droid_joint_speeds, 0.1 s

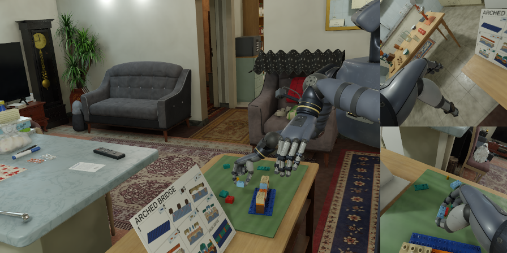R joints -21 33 -3 127 -2 -63 81, 439 -317 115, 33 25 -91, 69 -72 6, 15, tips 15 26 124, 15 66 125, 7 45 63, -10 43 55, -22 42 50. L joints 95 41 -81 118 61 -105 95, 532 162 395, 0 0 -100, -91 -42 0, 96, tips 15 12 123, 21 -106 124, 4 -106 125, -13 -107 122, -28 -104 102. Torso joints 728. Base. Camera 1082 935 792, -31 -90 -29, -94 35 -6

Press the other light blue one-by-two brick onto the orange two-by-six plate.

[-0.73, -0.05, 0.04, 0.34, -0.28, 0.41, -0.03, 1.00, 0.000, 0.000, 0.000, 0.000, 0.000, 0.000, 0.000, 0.000, 0.000, 0.000, 0.000, 0.000, 0.000, 0.000, 0.000, 0.00, 0.00, 0.00, 0.00, 0.00, 0.00, 0.00, 0.00, 0.000, 0.000, 0.000, 0.000, 0.000, 0.000, 0.000, 0.000, 0.000, 0.000, 0.000, 0.000, 0.000, 0.000, 0.000, 0.000, 0.000, 0.000, 0.00]
